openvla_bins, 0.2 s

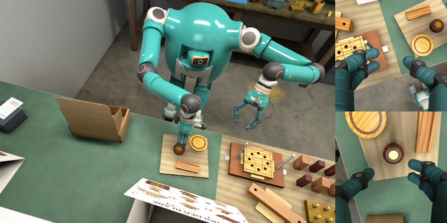R 66 113 964, -8 60 80, -20 78 -60, 51, tips 0 -35 145, 12 34 146, -12 34 147. L 318 47 918, -34 84 42, -83 -48 28, 36, tips 0 27 145, 12 -26 146, -12 -26 146. Base. Camera 962, 7 -60 -80

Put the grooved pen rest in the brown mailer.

128 128 128 128 128 128 106 128 128 128 128 128 128 128 128 128 128 128 128 128 128 128 73 128 128 128 128 128 128 128 128 128 146 151 127
